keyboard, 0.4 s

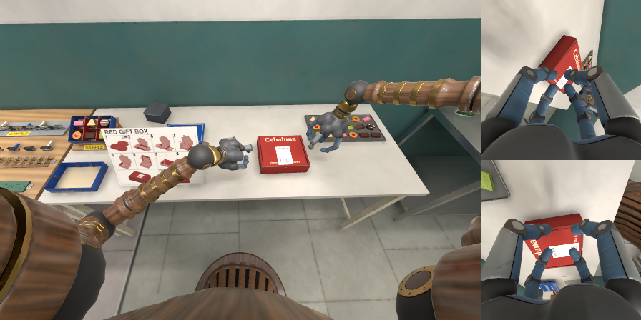R 371 672 565, -17 99 0, -77 -13 -62, 60, tips 0 -40 179, 40 0 179, 0 40 179, -40 0 179. L 14 657 496, 50 66 56, -36 -43 83, 26, tips 0 23 179, 23 0 179, 0 -23 179, -23 0 179. Base. Head 5 55. Camera 1685, 0 82 57, 100 0 0

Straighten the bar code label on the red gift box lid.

R> d71 r11 w9 k1 e5 j4 L> d1
